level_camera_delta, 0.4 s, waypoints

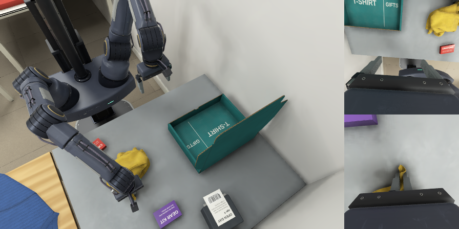R -168 972 187, 0 100 0, -85 0 -53, 8. L -66 689 555, 0 100 0, -85 0 -53, 110. Base. Camera 985, 0 86 51, 100 0 0

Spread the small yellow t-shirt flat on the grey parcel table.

R499488502499500499498 L499495496496503499500 B500500500
